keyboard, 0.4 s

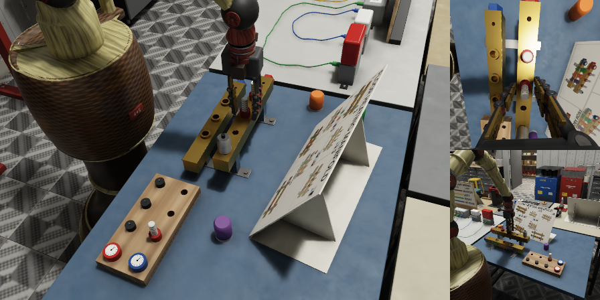R -2 723 823, 0 100 0, 96 0 -29, 45. Base. Camera 859, -6 73 68, 100 8 0

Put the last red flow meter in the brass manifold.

> r20 q4
